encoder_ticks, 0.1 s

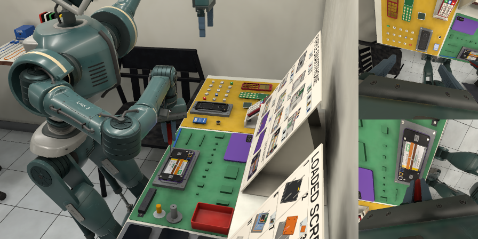R joints 80 26 -87 120 -98 93 -24, 331 -47 95, 0 0 -100, -88 -47 0, 14. L joints -12 123 30 110 125 -92 32, 365 337 321, 0 0 -100, 0 -100 0, 110. Torso joints 363. Base. Camera 698 -992 759, -28 81 -51, 95 29 -7
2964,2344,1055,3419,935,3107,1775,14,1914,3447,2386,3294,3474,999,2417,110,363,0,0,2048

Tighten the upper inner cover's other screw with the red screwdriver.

2946,2345,1071,3420,924,3120,2104,0,1914,3447,2386,3294,3475,999,2417,110,363,0,0,2048
